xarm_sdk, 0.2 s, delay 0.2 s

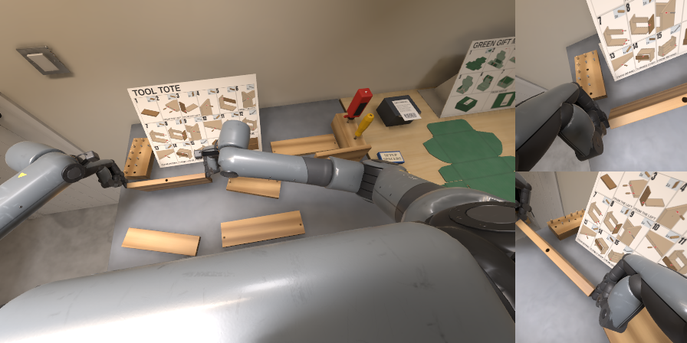R 432 99 115, -38 27 -89, 90 33 -28, 0, tips 23 44 80, 23 46 123, 6 44 75, -13 40 67. L 428 376 121, -38 -26 -89, -89 -15 42, 0, tips 24 -44 81, 24 -47 124, 6 -44 75, -13 -40 67. Base. Head -9 62. Camera 113 -10 699, 46 -7 -89, -16 -99 0
right.set_servo_cartesian([431.8, 99.2, 115.4, -162.2, -21.4, 103.4])
right.set_gripper_position(0)
right.move_thumb(23.4, 43.9, 80.5)
right.move_index(23.4, 46.0, 123.4)
right.move_middle(5.6, 43.7, 74.7)
right.move_ring(-13.1, 40.2, 66.6)
left.set_servo_cartesian([428.5, 375.8, 120.6, 154.5, -10.0, -75.7])
left.set_gripper_position(0)
left.move_thumb(23.7, -44.1, 80.6)
left.move_index(23.5, -47.4, 123.8)
left.move_middle(5.6, -43.7, 75.1)
left.move_ring(-13.1, -40.2, 66.6)
base.move(0.0, 0.0, 0.0)
head.move(-9.1, 62.4)

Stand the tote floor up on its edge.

right.set_servo_cartesian([448.2, 102.6, 118.1, -155.2, -22.9, 100.6])
right.move_thumb(24.3, 43.6, 80.0)
right.move_index(24.4, 55.5, 126.6)
right.move_middle(5.6, 43.7, 74.6)
right.move_ring(-12.9, 40.2, 66.5)
left.set_servo_cartesian([446.1, 370.9, 123.2, 147.6, -8.9, -74.5])
left.move_thumb(23.7, -44.2, 80.3)
left.move_index(23.5, -49.4, 124.7)
left.move_middle(5.6, -43.5, 75.5)
left.move_ring(-13.1, -40.2, 67.2)
